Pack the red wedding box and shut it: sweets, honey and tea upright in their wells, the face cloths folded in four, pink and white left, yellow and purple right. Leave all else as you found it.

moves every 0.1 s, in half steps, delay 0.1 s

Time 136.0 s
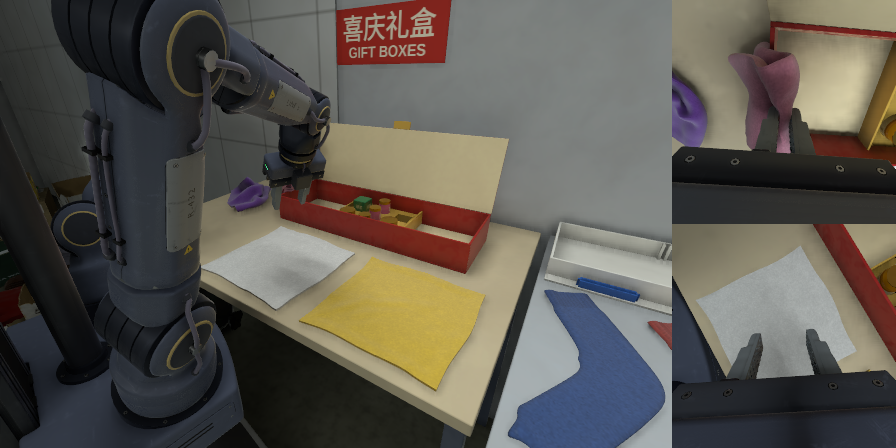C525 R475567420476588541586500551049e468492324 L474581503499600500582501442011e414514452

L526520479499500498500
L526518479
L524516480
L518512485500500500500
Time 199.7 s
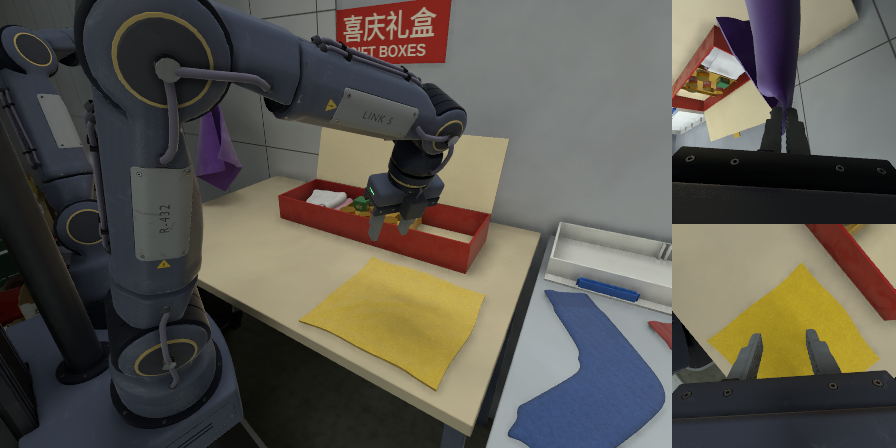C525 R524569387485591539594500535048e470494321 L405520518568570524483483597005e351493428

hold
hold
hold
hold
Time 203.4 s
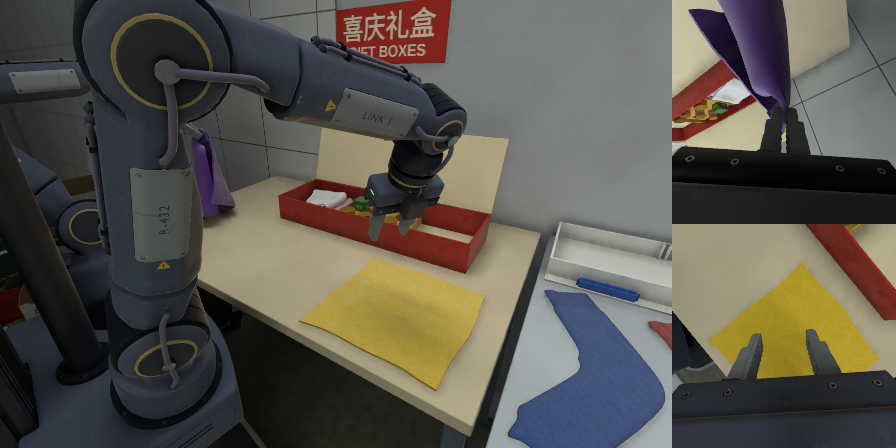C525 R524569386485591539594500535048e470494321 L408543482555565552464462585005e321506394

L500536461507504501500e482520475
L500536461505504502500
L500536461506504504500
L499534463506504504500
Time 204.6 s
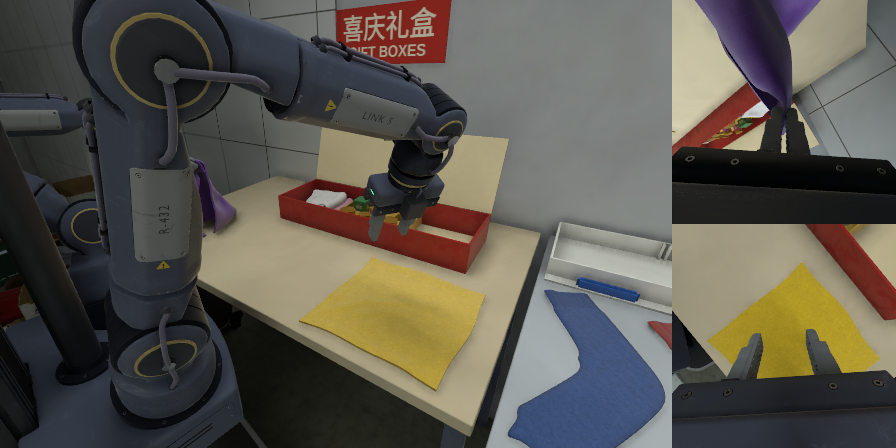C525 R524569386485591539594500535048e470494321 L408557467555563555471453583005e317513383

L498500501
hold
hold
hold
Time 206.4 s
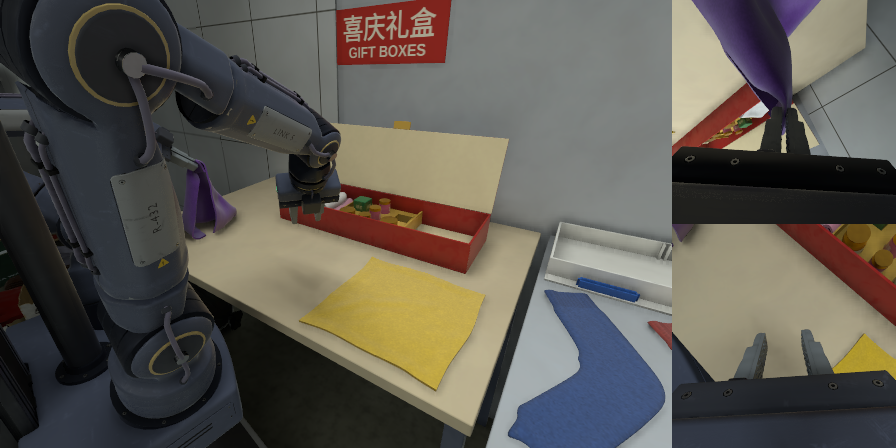C525 R479572415486581557597499524038e462493315 L408557467555563555470453583005e317513383

R414508557510504502500
R415510554510504502500
R424514550510506502500
R427516548510506502500
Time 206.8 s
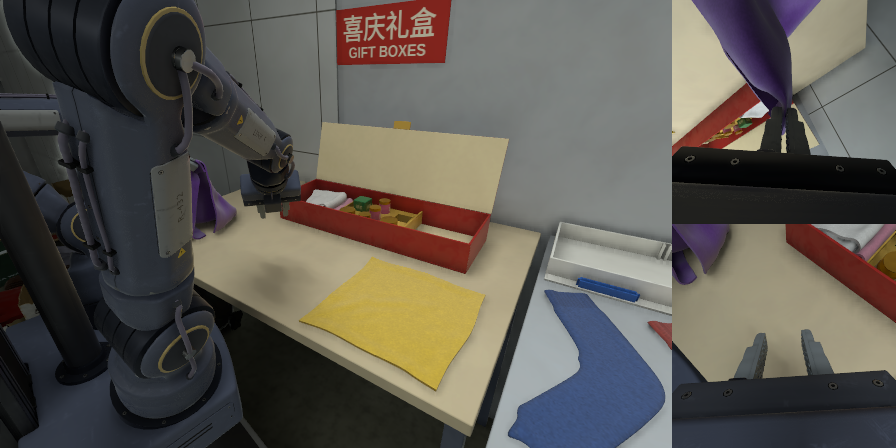C525 R463574425487577562598500521038e465493319 L408558467555563555470453583005e317513383

R432518544510506502500
R435518541508506503500
R440518536507504501500
R449516532507504501500
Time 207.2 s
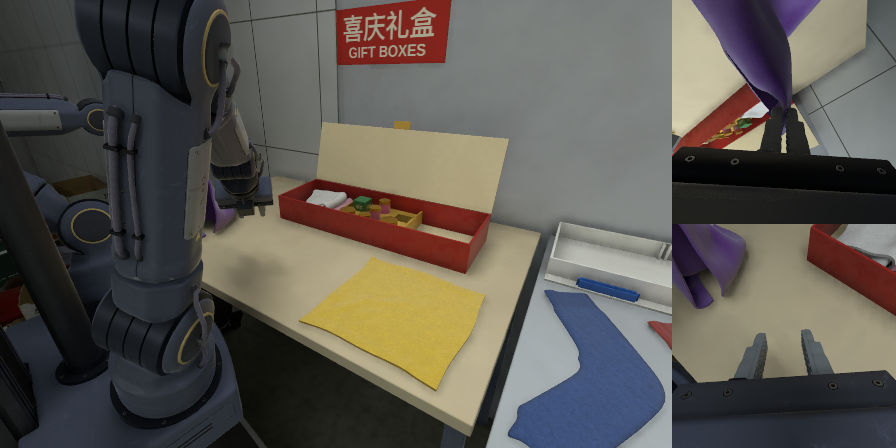C525 R447579435489573568599500517038e466491333 L408558467555563555470453583005e317513383

R450516529505504502500
R451514529505504502500
R452514530507504501500
R447516533507504501500
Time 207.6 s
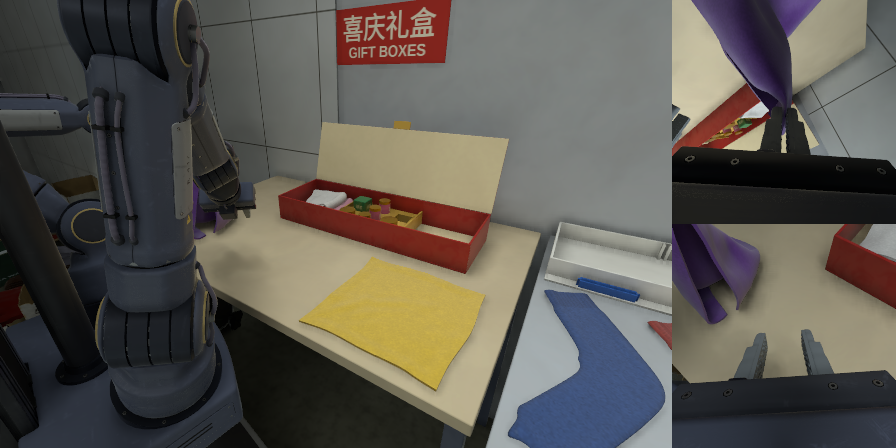C525 R437583442490570571599500514038e452488344 L408558467555563555470453583005e317513383

R440516536507504501500
R439516539507506501500
R440516538509506500500
R450516529506504499500
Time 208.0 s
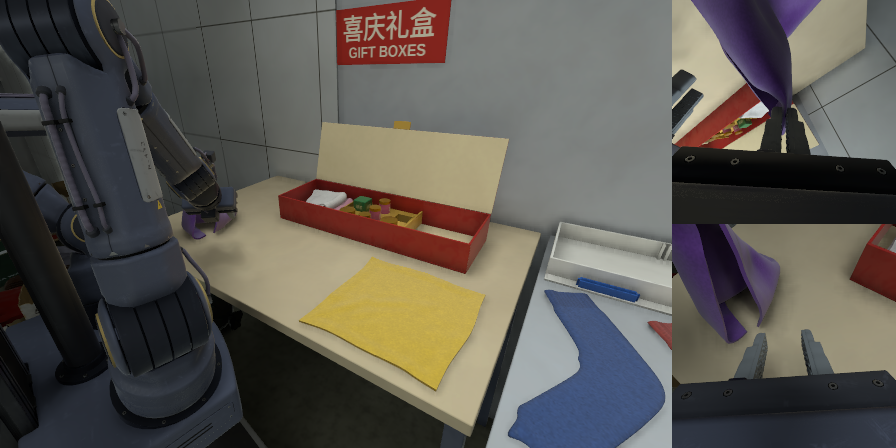C525 R423586450492566575600500510038e427491353 L408558467555563555470453583005e317513383

R467510519504502500500
R483504510
hold
hold
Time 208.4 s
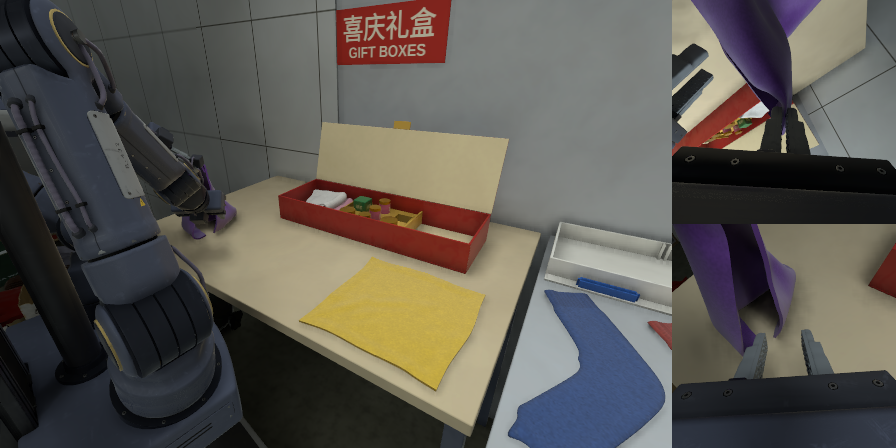C525 R419588453493564576600500509038e419493355 L408558467556563555470453583005e317513383

hold
hold
R502500499
R504502498
R505502498
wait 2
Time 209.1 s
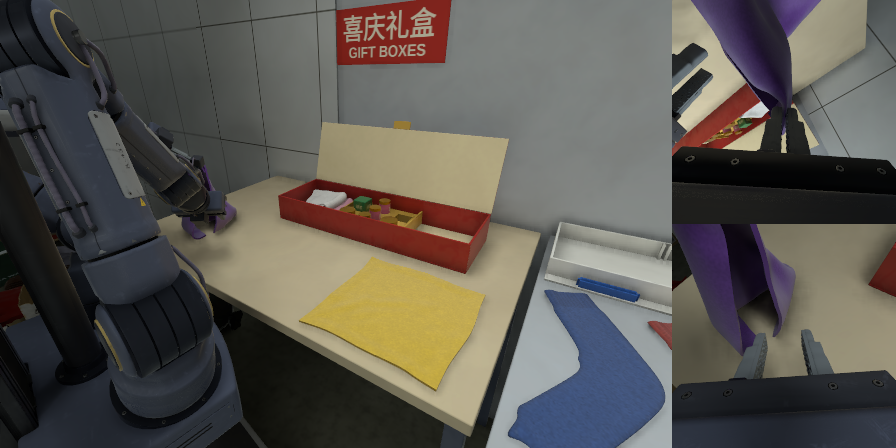C525 R419588453493564576600500509038e420493355 L408558467556563555470453583005e317513383

hold
R500502504
R499508512
R498518521
R499524527
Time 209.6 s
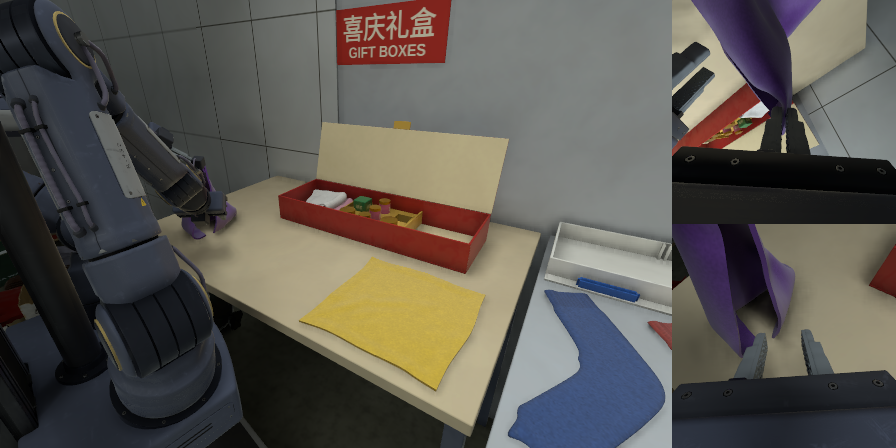C525 R419590455493564576600500509038e418494359 L408558467556563555470453583005e317513383

R497528532
R495530533
R497530532
R498526529
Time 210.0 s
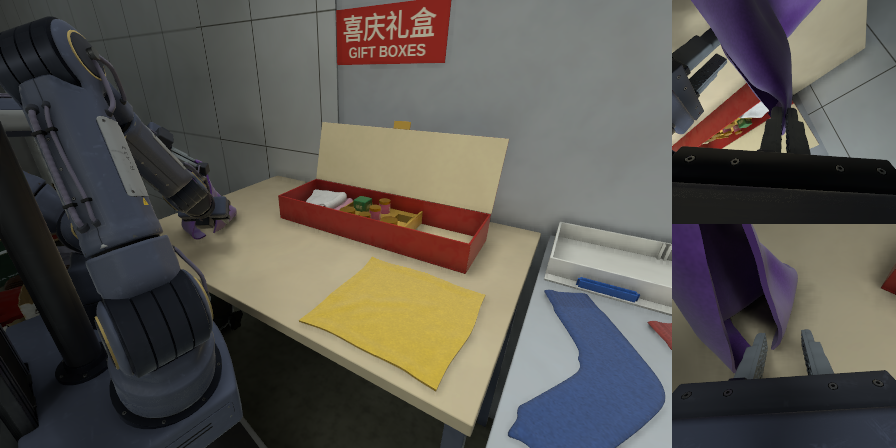C525 R418596462493565576600500509038e414499368 L408558467556563555470453583005e317513383

R498518521e481520526
R499512513e482514515
Re493508508
hold
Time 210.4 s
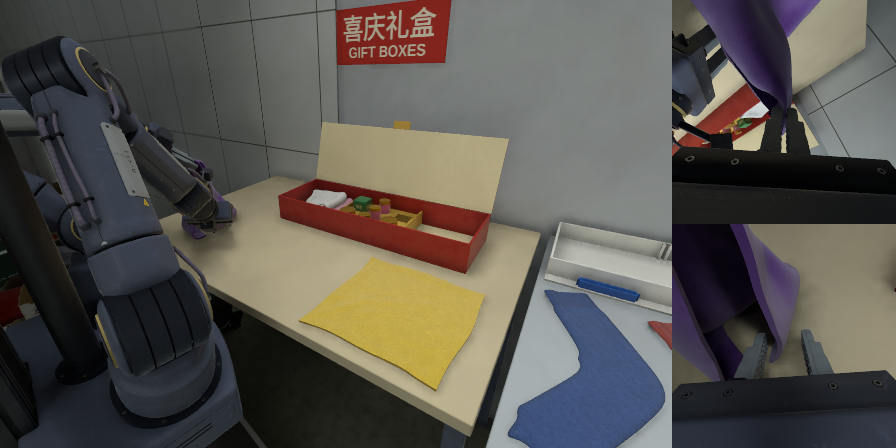C525 R417600467493565576600500509038e411503373 L408558467556563555470453583005e317513383

hold
hold
R500500500500500500492
hold
hold
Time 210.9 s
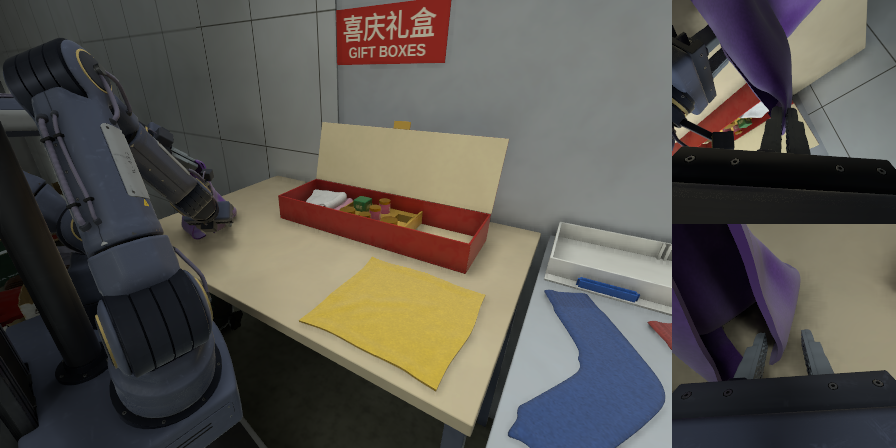C525 R417600467493564576600500509038e411503373 L408558467556563555470453583005e317513383

R501498497
R501498497500500500492
hold
R501500497500500500492
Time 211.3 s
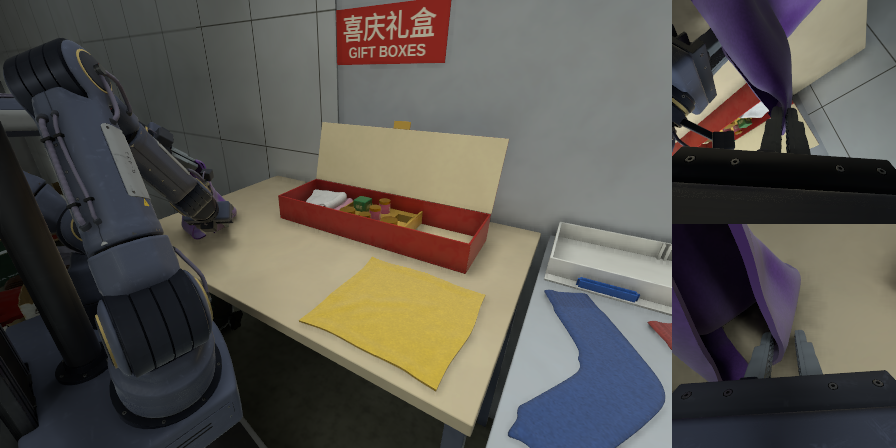C525 R417600467493565576600500509022e411502373 L408558467556563555470453583005e317513383

hold
R502498499500500500494
R502498499
R502498499502500499497
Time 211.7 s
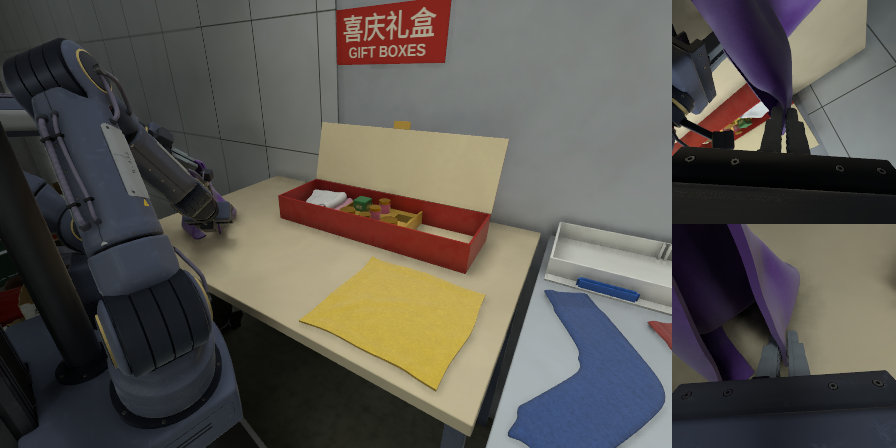C525 R417600467493565576600500509006e411502373 L408558467556563555470453583005e317513383

hold
hold
hold
R501500497501500502497
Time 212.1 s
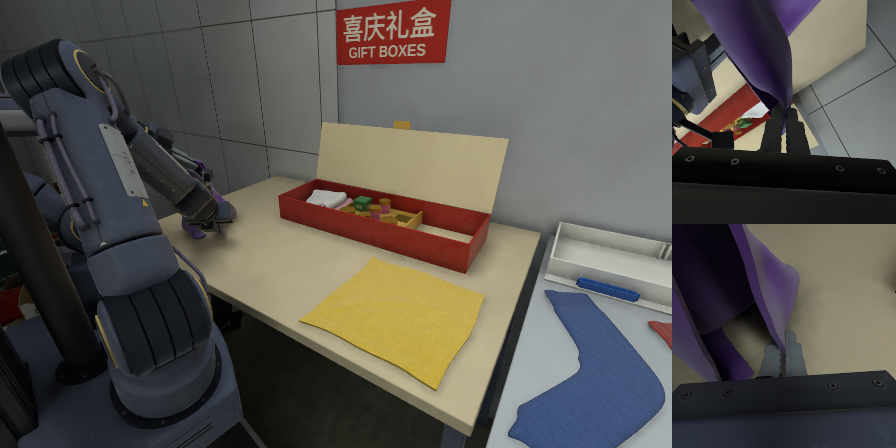C525 R417600467493564576600500509003e411503372 L408558467556563555470453583005e317513383

R503498497498500501500 L501498497500502500500
R507492492495498498500 L503496497500504500500
R514482487492496493500 L505490496499508498500
R523474478486494489500 L507486492497514499500
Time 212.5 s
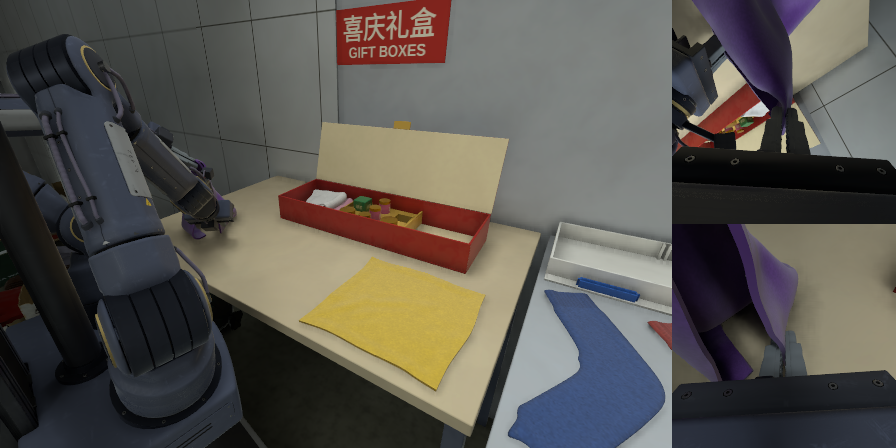C525 R419598465494567574599498511003e416500371 L408557467558562553473454585005e315514385

R530464473483492486500 L507482490495518498500
R535456471479490483500 L511480491494520496500
R537456470478490481500 L511480491494520496500e473516543
R541454468478488481500 L510480489495520498500e477516546
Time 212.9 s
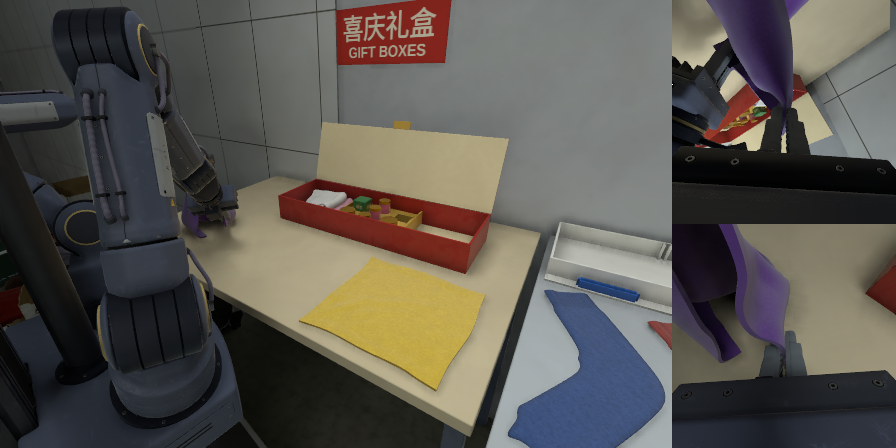C525 R426590460498577564598488518003e440493365 L410553465566563541484458589005e310517393

R539454465478488481500 L508480490495522498500e480514542
R537452466478488481500 L508478490492522497500
R537456466477488482500 L508478488492522497500
R537458466477490482500 L511480486494520496500
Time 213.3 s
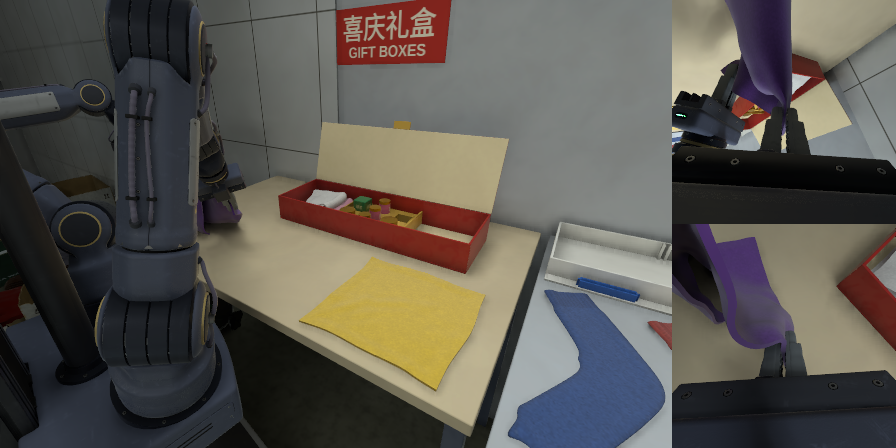C525 R434580453504586551593478529003e455491359 L412549463573563527498463593005e306519401

R538458463478490481500 L516482482494520496500
R536460459478490481500 L522486477494520496500
R538466458479490483500 L525488473494520496500
R539464456479490483500 L528490470494520496500
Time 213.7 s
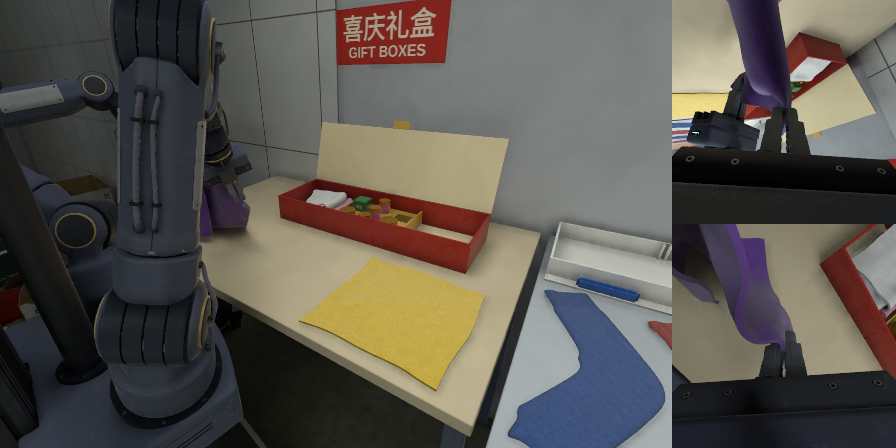C525 R443572444513592537587471540003e458491353 L416546459578562512511467594005e306520409

R539466456479490483500 L530490469494520496500e506496541
R539464456481490482500 L532490468494520496500e508496542
R541464455481490482500 L532492468494520496500e512494541
R540464453479490483500 L531492466495520498500e513492538
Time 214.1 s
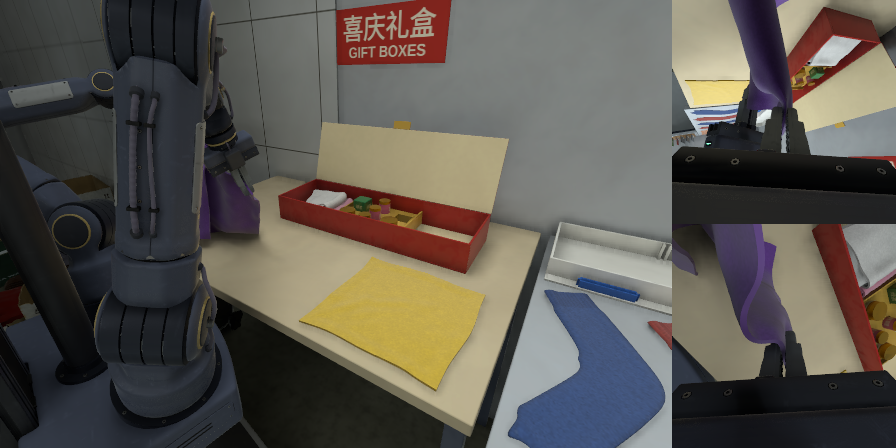C525 R451564435523594525579467551003e460490347 L423544453580560498524471593005e307519417

R538464454479490483500 L531490466495520498500
R539464456480490480500 L530490469494520496500
R539462456480490480500 L530490469494520496500
R541462455479490483500 L529490467494520496500
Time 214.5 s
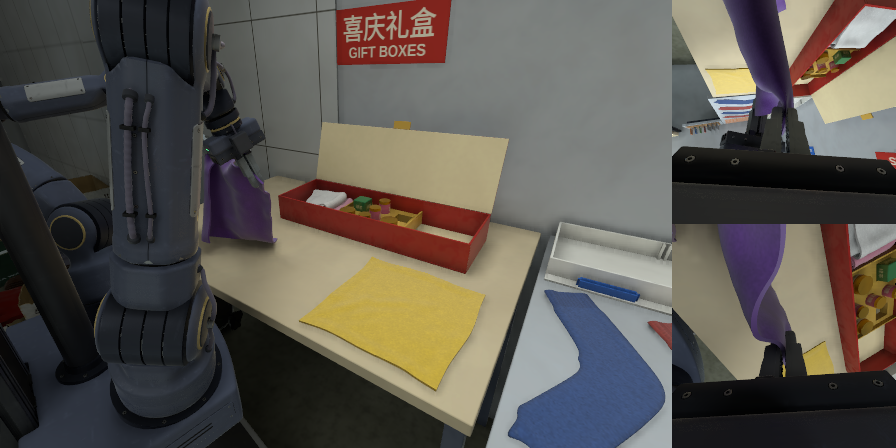C525 R460556426534593513570465562003e460490343 L429542446580558483537475589005e311516425

R541462455479490483500 L529490467494520496500
R541462455479490483500 L530492469494520496500
R537464457479490483500 L528492470494520496500e526488532
R537464457481490482500 L527490468494518496500e525488530
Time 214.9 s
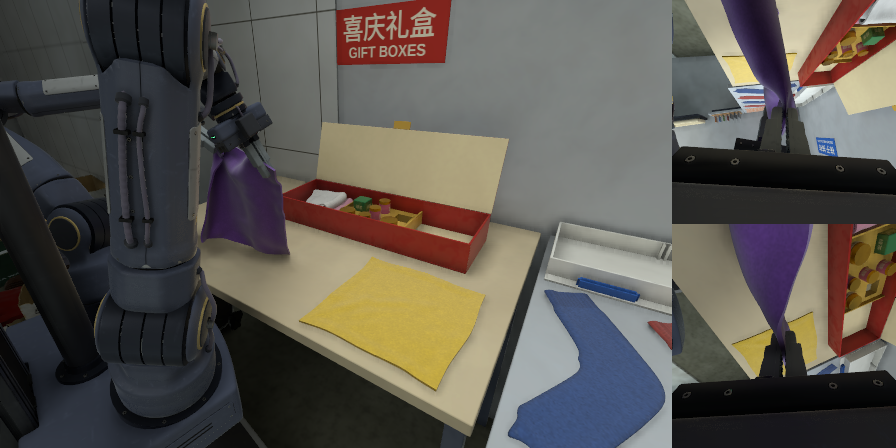C525 R469548416545589502561468572003e461490339 L436540440578554469549477584005e317513432

R530468464484492485500 L522492475497514497500e523488522
R521478473489494490500 L516494482497512497500
R515488484492496493500 L509496487497508499500
R507494492
